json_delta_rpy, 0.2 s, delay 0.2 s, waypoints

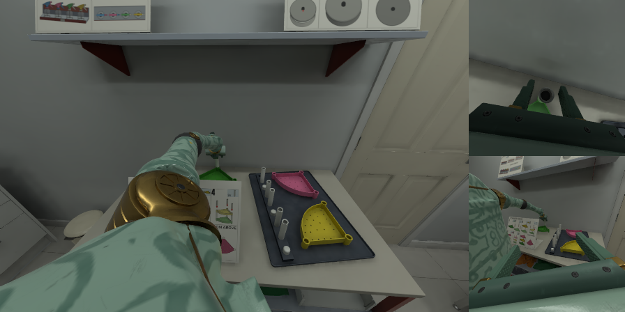R 344 -162 383, 1 100 -7, 99 0 17, 110. L 319 882 122, 25 59 -77, 91 -41 -2, 48. Base. Head 66 32. Camera 75 82 638, 35 77 -53, 91 -41 0

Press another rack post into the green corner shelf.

{"right": {"position": {"x": -1.0, "y": 0.0, "z": 0.2}}, "left": {"position": {"x": 0.6, "y": -0.7, "z": 13.6}, "rotation": {"roll": 0.3, "pitch": 0.2, "yaw": -0.7}}, "base": {"forward": -0.1, "left": 0.3, "turn_left": -0.1}, "head": {"pan": -0.2, "tilt": 0.1}}
